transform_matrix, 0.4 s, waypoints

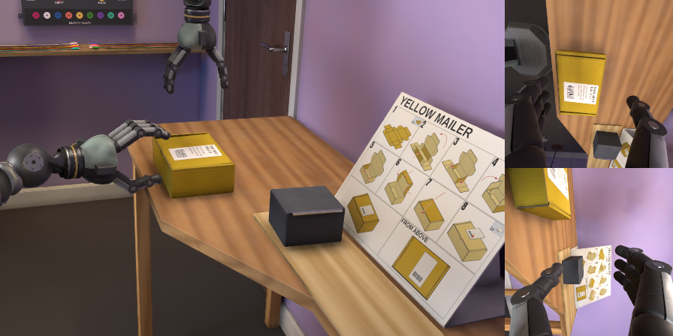R 492 -231 970, 97 22 -8, 8 3 100, 80, tips 0 -50 145, 23 48 147, 0 48 147, -23 47 147. L 643 52 1037, 0 -1 -100, 100 2 0, 120, tips 0 70 145, 23 -68 147, 0 -68 146, -23 -68 147. Base. Camera 316 -1279 1386, 31 87 -38, 95 -32 5
right matrix: -0.221 0.079 0.972 0.492 0.975 0.031 0.219 -0.231 -0.013 0.996 -0.084 0.970; gripper: 0.080; thumb: 0.000 -0.050 0.145; index: 0.023 0.048 0.147; middle: 0.000 0.048 0.147; ring: -0.023 0.047 0.147
left matrix: -0.016 1.000 0.001 0.643 1.000 0.017 -0.010 0.052 -0.010 0.001 -1.000 1.037; gripper: 0.120; thumb: 0.000 0.070 0.145; index: 0.023 -0.068 0.147; middle: 0.000 -0.068 0.146; ring: -0.023 -0.068 0.147
base: 0.000 0.000 0.000

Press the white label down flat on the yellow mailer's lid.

done
